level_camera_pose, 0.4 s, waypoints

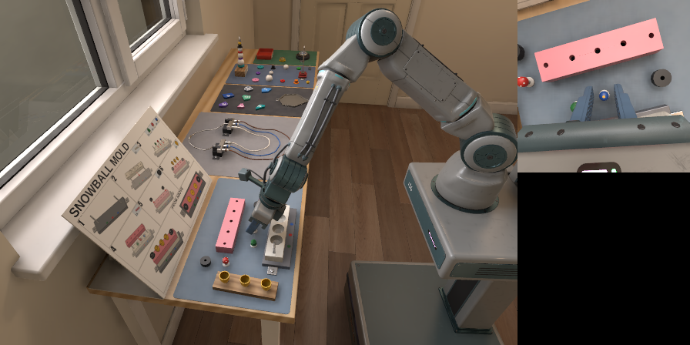R -34 711 626, -39 91 14, 33 0 94, 30. Base. Camera 740, -2 64 76, 100 3 0
R492678407461591514533500594030 B500500500

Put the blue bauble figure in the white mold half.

R492678407461591514533500594006
